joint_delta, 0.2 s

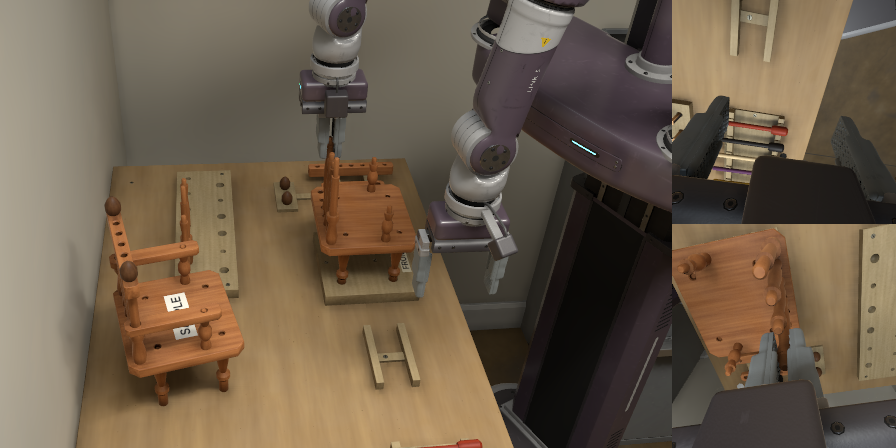R joints 5 21 28 113 0 19 -71, 379 -216 255, 0 0 -100, 91 -41 0, 11. L joints -19 27 33 108 1 11 -96, 362 83 204, 0 0 -100, -91 42 -1, 90. Torso joints 872. Base. Camera 970 667 925, -45 -65 -61, -84 53 6

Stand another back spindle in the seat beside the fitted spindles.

R500504504499499493501489 L500500500500500500500500 B500500500
